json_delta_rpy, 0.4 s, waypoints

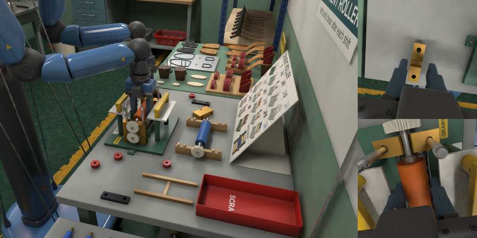R 426 35 936, 0 0 -100, -100 0 0, 43. L 365 297 922, 21 0 -98, -1 -100 0, 34. Base. Camera 745 -787 1467, -18 82 -54, 97 24 3

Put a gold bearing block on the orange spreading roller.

{"right": {"position": {"x": 0.1, "y": 0.1, "z": 0.0}}, "left": {"position": {"x": 0.3, "y": 0.1, "z": -39.2}, "rotation": {"roll": -0.1, "pitch": 0.5, "yaw": 0.0}, "grip": 0.09}, "base": {"forward": 0.1, "left": 0.0, "turn_left": 0.0}}
